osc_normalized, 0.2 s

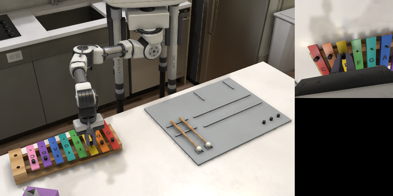R 742 -316 86, -1 -1 -100, 30 -96 1, 13. Base. Camera 1773 -234 1041, -80 12 -59, 15 99 0

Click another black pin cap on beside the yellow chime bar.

[0.001, 0.000, -0.031, 0.000, 0.000, 0.000, 1.00, 0.000, 0.000, 0.000]
